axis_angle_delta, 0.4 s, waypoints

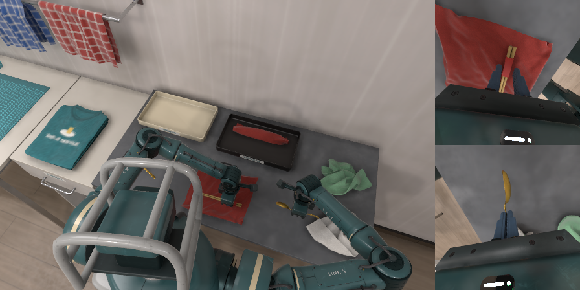R 399 -312 82, 0 -1 -100, 100 -1 0, 2. L 379 -61 31, 1 0 -100, -100 -2 -1, 25. Base. Camera -62 -192 1122, 52 21 -83, 33 -94 -3

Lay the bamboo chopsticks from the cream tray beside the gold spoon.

right position: 0.0 0.0 0.0; gripper: 0.0
left position: -0.1 0.5 2.5; rotation: -0.05 -0.02 -1.00 0.5
